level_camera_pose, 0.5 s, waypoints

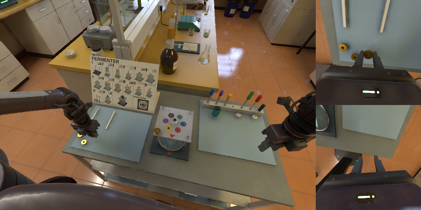R 378 478 200, 0 100 0, 100 0 7, 34. L -340 691 359, 0 100 1, 98 0 -17, 27. Base. Camera 750, 0 78 63, 100 0 0
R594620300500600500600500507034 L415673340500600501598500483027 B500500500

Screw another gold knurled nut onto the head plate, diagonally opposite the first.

R595620300500600500600500507034 L437658342500600500592500538001
